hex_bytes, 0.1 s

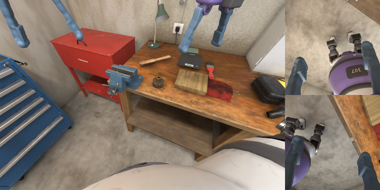R 161 128 304, 0 100 0, 93 0 36, 100. L -210 97 268, 0 100 0, 93 0 36, 100. Camera 473, 0 74 67, 100 0 0

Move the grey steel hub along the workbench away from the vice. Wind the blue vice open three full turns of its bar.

80F82280080080081D000800800800800800800000
